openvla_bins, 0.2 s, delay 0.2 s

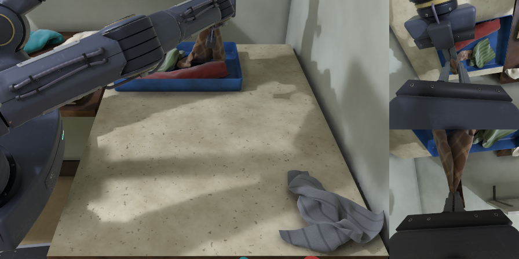R 50 -343 1140, 0 -26 97, -100 -1 0, 2. L 45 -377 1109, -1 81 59, -96 -17 22, 20. Base. Camera 611, 0 -81 -59

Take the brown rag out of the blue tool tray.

128 128 128 128 128 128 7 127 126 127 127 129 127 107 128 128 128
